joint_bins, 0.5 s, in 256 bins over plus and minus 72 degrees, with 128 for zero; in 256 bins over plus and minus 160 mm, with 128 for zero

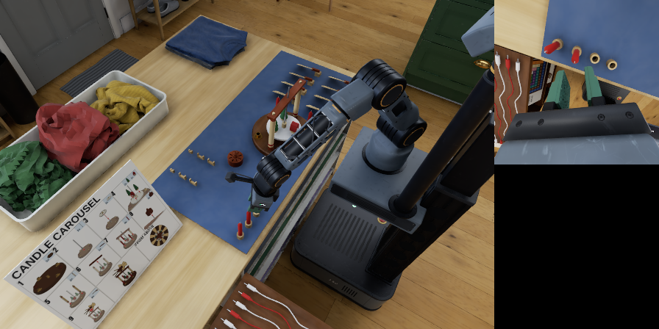R joints -62 31 96 -12 42 40, 331 449 153, 22 12 -97, 50 -87 0, 26. Torso joints 474. Base. Camera 66 910 1083, 32 -50 -81, -84 -54 0

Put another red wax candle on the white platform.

128 133 127 127 124 129 70 128 128 128 128
